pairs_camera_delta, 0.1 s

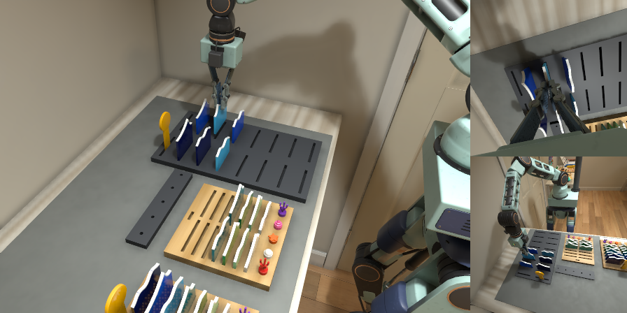R -41 -154 1045, -4 76 65, 94 24 -22, 5. Base. Camera 688, 4 -76 -65

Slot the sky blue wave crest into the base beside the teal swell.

position x=+1 y=-30 z=-27 rotation rx=-0.1 ry=+0.0 rz=-0.1 grip=-5
